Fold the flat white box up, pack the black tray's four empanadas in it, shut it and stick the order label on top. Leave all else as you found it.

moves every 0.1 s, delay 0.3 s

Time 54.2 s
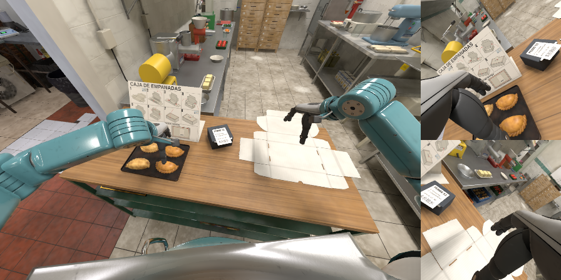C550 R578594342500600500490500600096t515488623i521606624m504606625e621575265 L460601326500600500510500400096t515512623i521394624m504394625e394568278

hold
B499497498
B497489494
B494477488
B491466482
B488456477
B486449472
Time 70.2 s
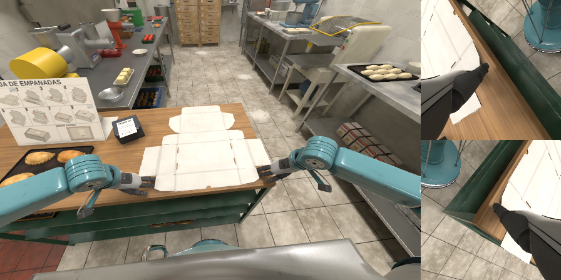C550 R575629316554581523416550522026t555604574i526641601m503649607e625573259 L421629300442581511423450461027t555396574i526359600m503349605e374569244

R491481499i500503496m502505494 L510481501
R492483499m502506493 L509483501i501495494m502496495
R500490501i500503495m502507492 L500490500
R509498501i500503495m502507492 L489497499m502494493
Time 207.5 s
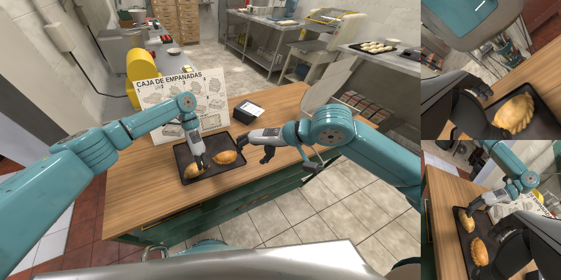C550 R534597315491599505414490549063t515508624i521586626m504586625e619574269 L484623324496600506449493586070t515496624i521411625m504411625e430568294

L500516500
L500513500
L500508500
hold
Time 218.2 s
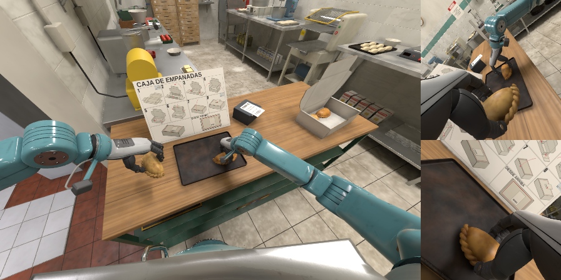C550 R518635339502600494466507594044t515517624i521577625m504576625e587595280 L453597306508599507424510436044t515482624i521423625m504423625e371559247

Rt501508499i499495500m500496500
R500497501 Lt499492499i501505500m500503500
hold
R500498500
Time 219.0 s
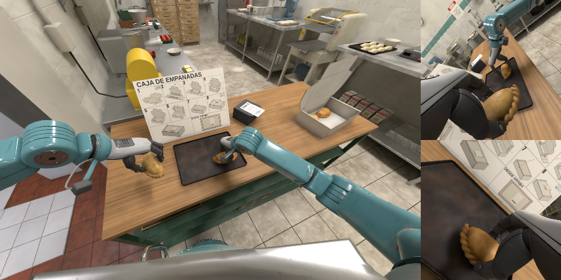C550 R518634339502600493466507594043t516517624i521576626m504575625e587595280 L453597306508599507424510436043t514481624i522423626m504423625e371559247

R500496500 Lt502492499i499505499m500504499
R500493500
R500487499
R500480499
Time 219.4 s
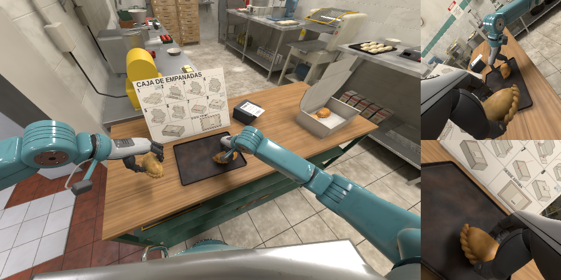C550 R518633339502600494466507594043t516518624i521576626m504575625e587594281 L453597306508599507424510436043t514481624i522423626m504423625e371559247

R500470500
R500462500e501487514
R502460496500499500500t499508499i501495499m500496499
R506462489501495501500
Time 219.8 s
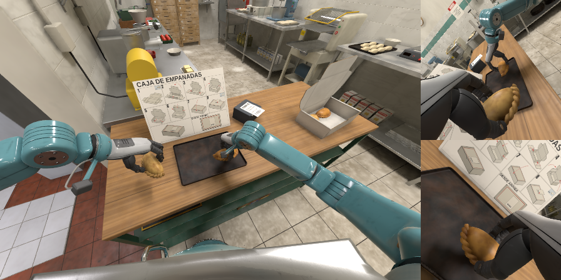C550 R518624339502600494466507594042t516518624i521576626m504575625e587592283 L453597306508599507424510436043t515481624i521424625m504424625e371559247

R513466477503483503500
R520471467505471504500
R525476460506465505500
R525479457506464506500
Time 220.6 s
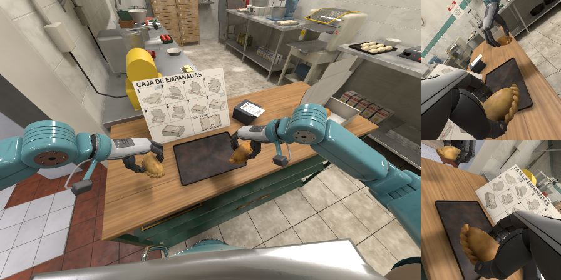C550 R530599318494600504419492559042t515518624i522575625m504575625e614578273 L453597306508599507424510436043t515481624i521424625m504424625e371559247

hold
hold
hold
B500497501
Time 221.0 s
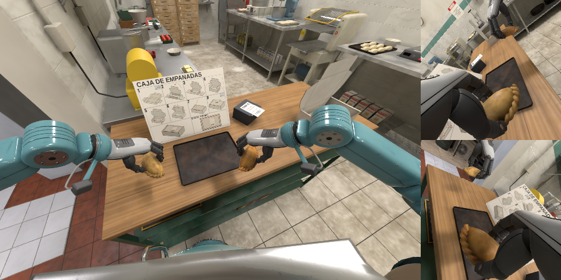C550 R533597314491599506413490549042t515518624i522575625m504575625e619574269 L453597306508599507424510436043t515481624i521424625m504424625e371559247

B500493502
B500488503
B500483504
B501477505
Rt501508499 B501473506
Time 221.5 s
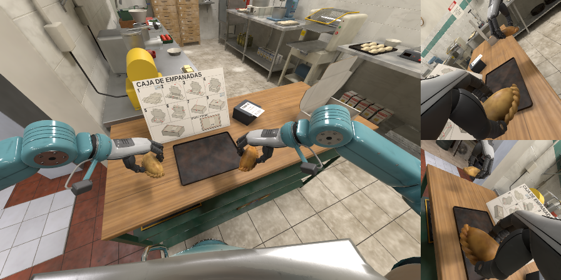C550 R533597314491599505413490549042t515518624i522575625m504575625e620574269 L453597306508599507424510436043t515481624i521424625m504424625e372559247

B501468508
B500464509
B501460510
B501456511
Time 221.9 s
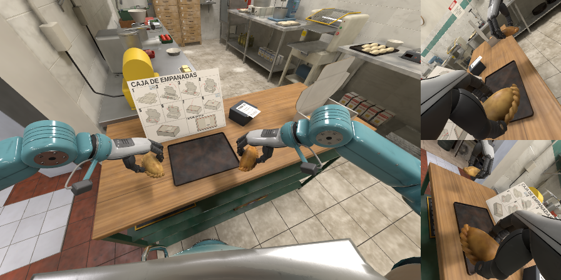C550 R533597314491599505413490549042t515518624i522575625m504575625e621574270 L453597306508599507424510436043t515481624i521424625m504424625e373559247

B501451512
B501448513
B502445514
R500500500 B502441515
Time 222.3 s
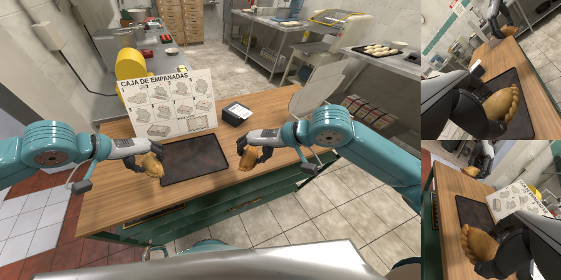C550 R533597314491599505413490549042t515518624i522575625m504575625e622574270 L453597306508599507424510436043t515481624i521424625m504424625e374559247

B502438515
B501436516
B502433516
B502431517
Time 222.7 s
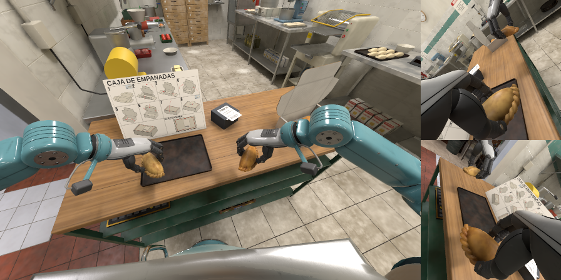C550 R533597314492599505413490549042t515518624i522575625m504575625e622574270 L453598306508599507424510436043t515481624i521424625m504424625e375559247

B502430517
B502428518
B502427518
B502426518
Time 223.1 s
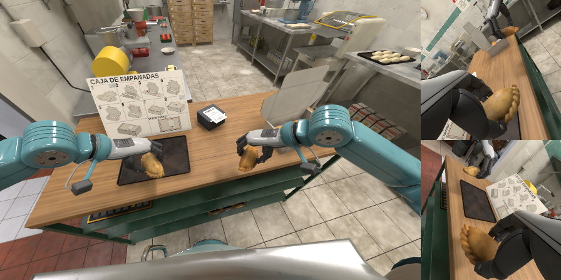C550 R532597314491599505413490549042t515518624i522575625m504575625e622574270 L453597306508599507424510436043t515481624i521424625m504424625e375559247

B502426518
B503426519
B503426519
B502427518
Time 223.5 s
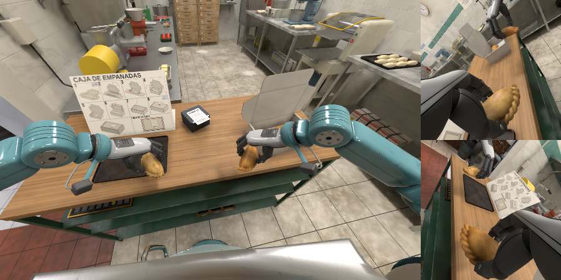C550 R532597314491599505413490549042t515518624i522575625m504575625e622574271 L453597306508599507424510436043t515481624i521424625m504424625e375559247

B502428517
B502429517
B502431517
B502433517
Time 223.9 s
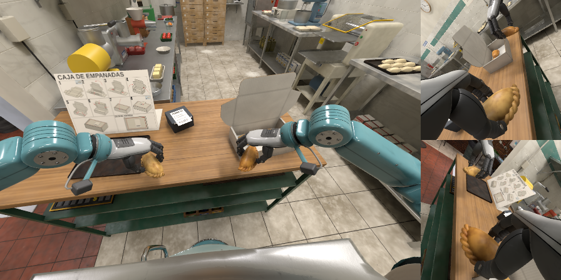C550 R532597314491599505413490549042t515518624i522575625m504575625e622574270 L453597306508599507424510436043t515481624i521424625m504424625e375559247

B502435517
B502437516
B501440514
B501444514
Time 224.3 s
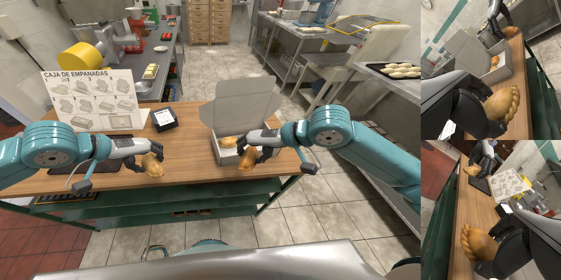C550 R532597314491599505413490549042t515518624i522575625m504575625e622574270 L453597306508599507424510436043t515481624i521424625m504424625e374559247

B501447513
B502451512
B501455511
B501459510
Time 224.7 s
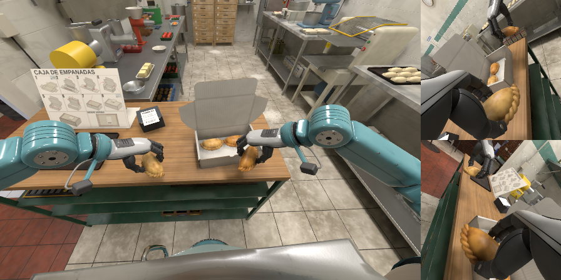C550 R532597314491599505413490549042t515518624i522575625m504575625e621574270 L453597306508599507424510436043t515481624i521424625m504424625e374559247

B501463509
B501467508
B500472507
Rt502508499i499497500 B500477506
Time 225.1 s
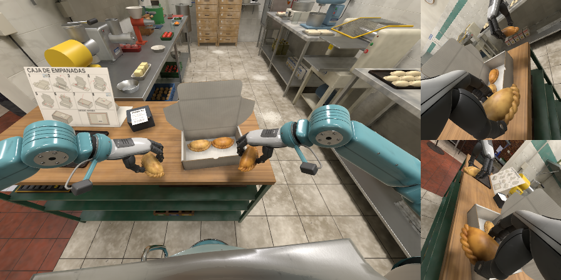C550 R532597314491599505413490549042t515518624i522575625m504575625e620574270 L453597306508599507424510436043t515481624i521424625m504424625e373559247

B500482505
B501486504
Rt500509499i500494499m500495498 B501491502
hold
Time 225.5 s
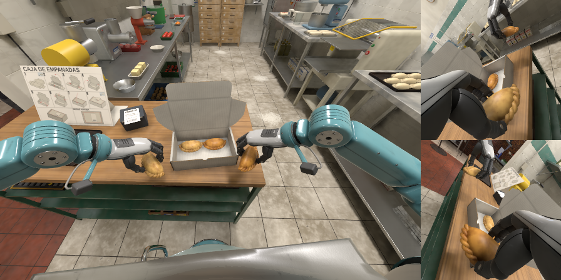C550 R532597314491599505413490549042t516518624i521576625m504575625e619574270 L453597306508599507424510436043t515481624i521424625m504424625e372559247

hold
hold
L506502508497492501500
L514504518494484503500
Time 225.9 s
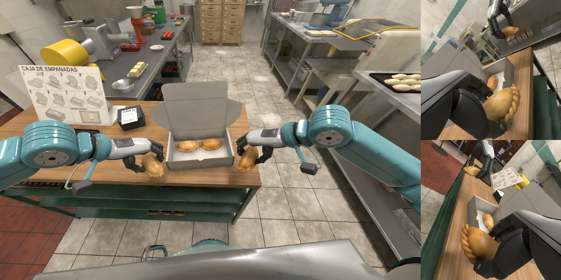C550 R532597314491599505413490549041t517518624i521575625m504574624e618574269 L453597306508599507424510436043t515481624i521424625m504424625e371559247

L520506527491477504500
L523507531489472504500
L525508533489469505500
Rt498510499i500496500 L525508535489468505500
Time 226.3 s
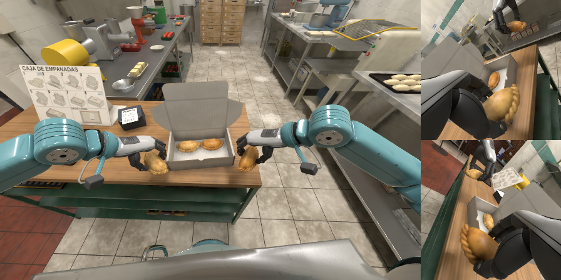C550 R532597314491599505413490549041t516518624i521575625m504573624e619574269 L456599311505600501434504425043t515481624i521424625m504424625e378565259

L525508535489469505500
L524508533489470505500
L521507528491474505500
L516506521493480504500
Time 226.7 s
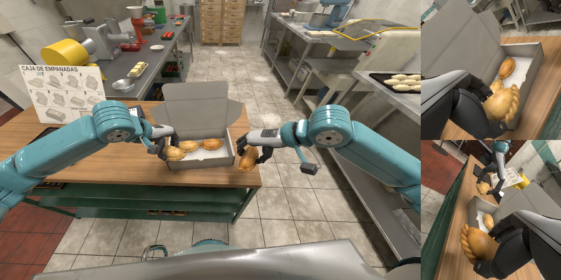C550 R532597314492599505413490549041t516518625i521575625m504574624e619574269 L466602325501599485474486404043t515481624i521424625m504424625e399571279

L508503512496489502500
L502500504499496500500
hold
hold
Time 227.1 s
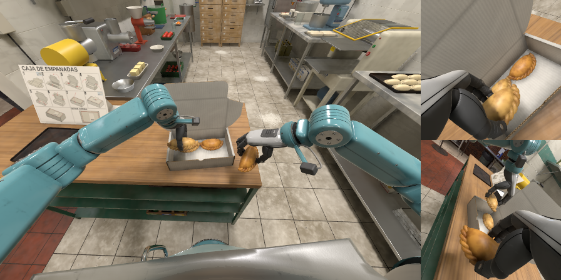C550 R532597314491599505413490549041t515518625i521575626m504574624e618574269 L474605335502596473508472404043t515481624i521424625m504424625e414570288

L500513501
L500526501
L499535500e498512493
L499538499
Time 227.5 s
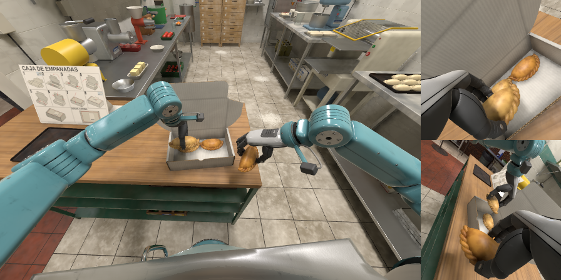C550 R532597314491599505413490549041t515518625i521575626m504574624e619574269 L474605336503596473510473404043t515481624i521424625m504424625e414571288

L499539500
L500535500
L500527500
L500520500501500500500
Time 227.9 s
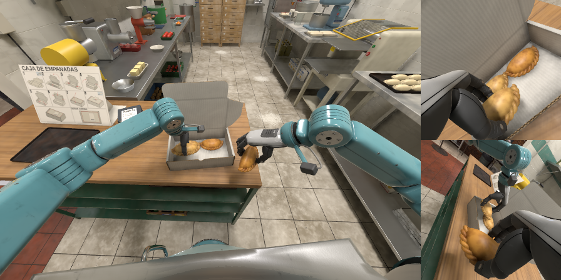C550 R532597314491599505413490549041t515518625i521575626m504574624e619574269 L474620335503596472510472404043t515481624i521424625m504424625e414577285

Rt501509498 L500515500502500500500
L500512500503500500500
L500508503508500501500
L500504504511500501500
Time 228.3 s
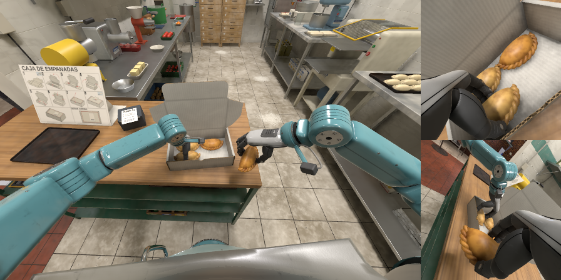C550 R532597314491599505413490549041t515518625i521575626m504574624e619574269 L474631336503596473510473404043t515481624i521424625m504424625e415581282

hold
L500500500503500500500
hold
L500500500500500500500
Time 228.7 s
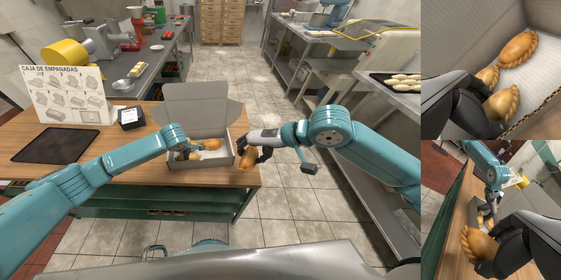C550 R532597314491599505413490549041t515518624i521575626m504574624e619574269 L474635337502599484510484402043t515481624i521424625m504424625e414583280

Lt501493499i500503500m500502500
L500499502t500498500i500501500m500501500
L500500504t500501500i500499500m500499500
L500500504t500502500i500499500m500499500
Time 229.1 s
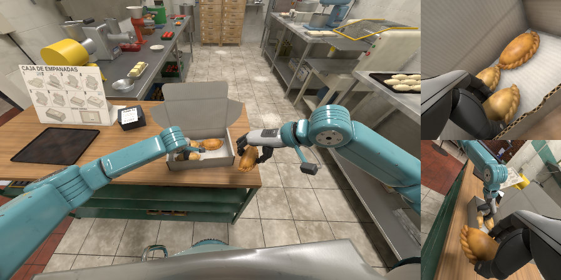C550 R532597314491599505413490549041t515518624i521575626m504574624e619574269 L474635337502599485510485402043t515481624i521424625m504424625e413583280

L500499503t500502500i500498500m500497500
L500492502t500503500i500497500m500496500
R499500501499501500500 L500483501t500506500i500494500m500493500e498491505
R491502508497508498500 L499476500t500508500i500493500m500492500e496488507
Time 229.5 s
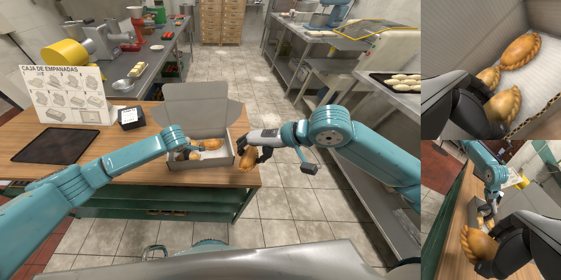C550 R532597314491599505413490549041t515518624i521575626m504574624e619574269 L474635339502599485510485402045t515483624i521423625m504423625e414583281

R481505516494517496500 L499471500t500507500i500494500
R471507525491525494500 L500461500
R465508530490531493500 L500452500
R463508532489533493500 L499456498
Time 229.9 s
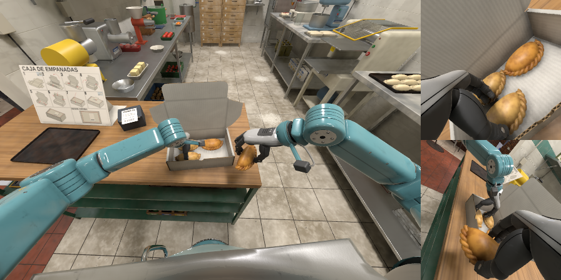C550 R529599317495600501420495559041t515518624i521575626m504574624e612578275 L474625339502599485510485402060t515490624i521416625m504415625e413579283

R463509532489534492500 L496467494500503500500
R463509532489534492500 L487478482504515499500
R465511530489532493500t500509499m500497500 L478484469507528497500e449493473
R474521521493523495500 L473488460509535496500e439491460
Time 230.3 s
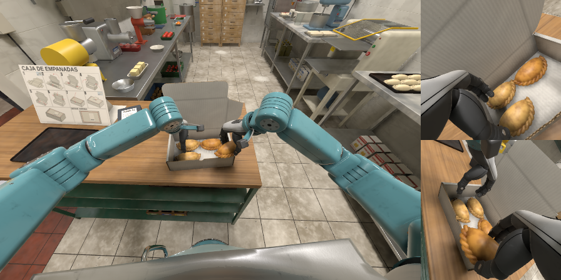C550 R514602329502599485455514588041t515518624i521575626m504574624e586583292 L473608338502599485508485401063t515492624i521414625m504414625e411572286

R486532511497512497500 L473489457509537496500
R497539505499505499500 L474489457509537496500
R500540502 L474490459508535496500
R500538500 L476491465507530497500
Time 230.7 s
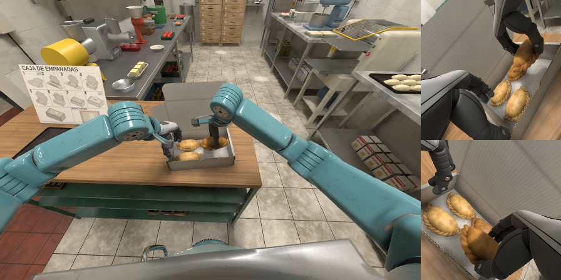C550 R503611338503596473489527596041t515519624i521575626m504574625e567583298 L463602323502600497463498407063t515492624i521414625m504414625e389569271

R500533500 L481493473506524497500
R501525500 L489496485503514498500
R501519500
R501514501502500500500
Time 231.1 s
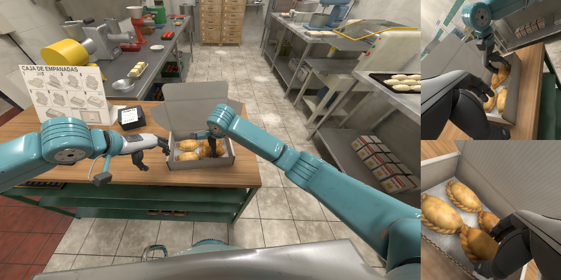C550 R503627339503596473490528596041t515519624i521575626m504574625e567588293 L454598309507600507427510432063t515492624i521414625m504414625e372560250

R500512501504500500500
R500507502508500501500
R499503503510500501500
R499501502507500501500
